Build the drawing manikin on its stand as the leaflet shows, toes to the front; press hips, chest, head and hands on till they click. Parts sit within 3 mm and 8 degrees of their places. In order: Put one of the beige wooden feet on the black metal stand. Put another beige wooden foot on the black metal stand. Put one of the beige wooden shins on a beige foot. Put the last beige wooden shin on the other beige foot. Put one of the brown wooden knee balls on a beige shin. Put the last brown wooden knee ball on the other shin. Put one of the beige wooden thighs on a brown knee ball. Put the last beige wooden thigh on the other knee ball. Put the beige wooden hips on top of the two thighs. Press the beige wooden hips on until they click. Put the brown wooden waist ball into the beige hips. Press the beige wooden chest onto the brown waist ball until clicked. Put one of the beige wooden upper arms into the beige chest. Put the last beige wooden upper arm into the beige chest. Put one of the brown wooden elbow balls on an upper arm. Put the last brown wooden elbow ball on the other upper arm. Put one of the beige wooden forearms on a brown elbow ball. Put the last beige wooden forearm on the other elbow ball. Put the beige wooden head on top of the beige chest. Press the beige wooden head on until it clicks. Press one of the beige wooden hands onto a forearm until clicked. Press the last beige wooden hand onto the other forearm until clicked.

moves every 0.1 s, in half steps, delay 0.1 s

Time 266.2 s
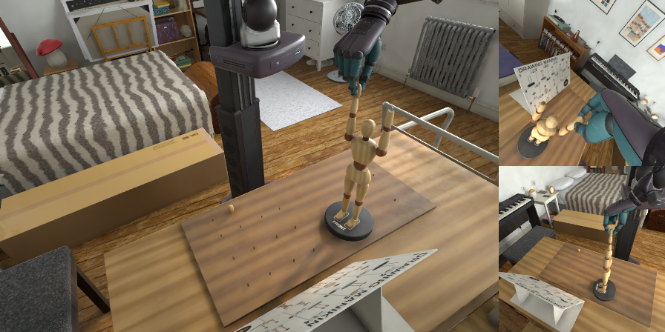C540 R552574396501599490422494437000t516537623i516559625m507544563r490543556l478542551e517480475

R497494500t500498500i499502500
R496492502t500497500i499504500
R486478512504502496500t500492500i499508500m500500502r500499502l500499501
R473466521505504491500t499491500i499508500m500497504r500497503l501497503
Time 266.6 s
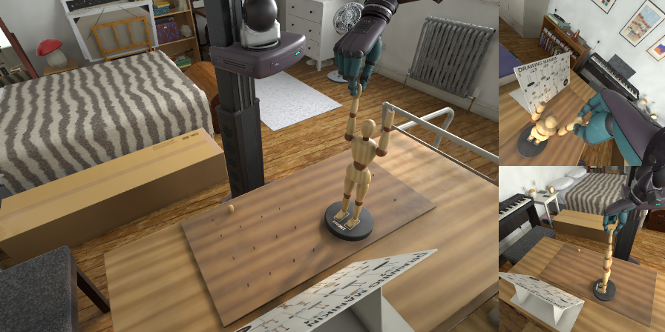C540 R552573396500600491422495437006t516533624i516563625m507544563r490543556l478542551e517479476

R455484526505516491500i499504500m499498507r500498506l500498505
R439516526503530494500t500498501m499499507
R432552519503540497500i500499500m500500503r500500503l500500502
R430572512501546499500m500500502r500500502l501500502
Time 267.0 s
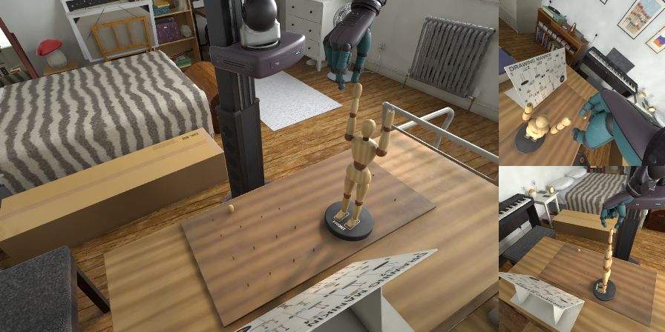C540 R544572400504600493416500446015t515525624i515569625m506542571r490540562l478539556e514477479

R428584511500548500500m500500502r500500502
R428586511500550500500r500500502l500500502
R428586511501550501500m500501502r500500502l500500502
R428586511501550501500r500500502
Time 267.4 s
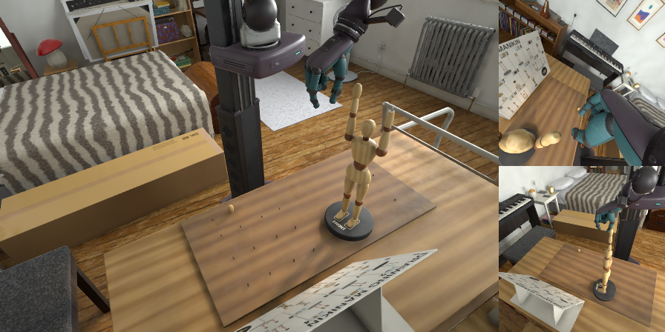C540 R533586402502600493404500471014t515526625i515568625m506542572r490540564l479539558e515481471

R431586510500548500500l500500501
R431586510500548500500m500501501
R431586510500548500500
R430586509500550500500
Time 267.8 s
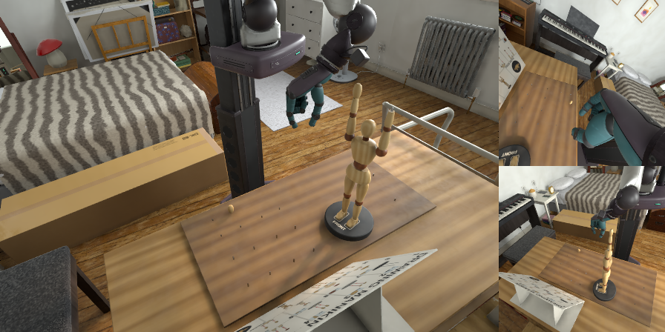C540 R521601403500600493400500499015t515526625i515568625m506543574r490540566l478539559e516488462

R430586509500550500500
R430586509500548500500
R431586510500548500500
R430586512500548500500
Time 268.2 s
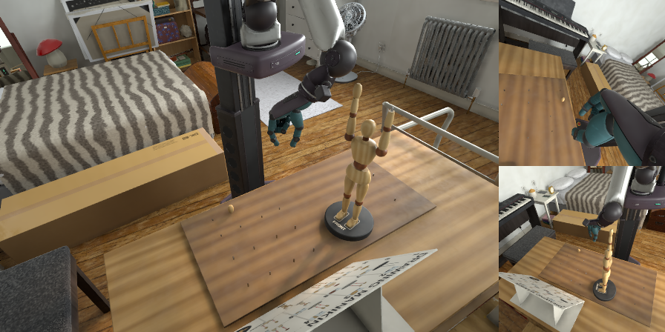C540 R509615404498600493404500527015t515526625i515568625m506543574r490540566l478539559e514496452

R431584510500548500500
R430584509500550500500
R430586509500550500500
R430586509500548500500
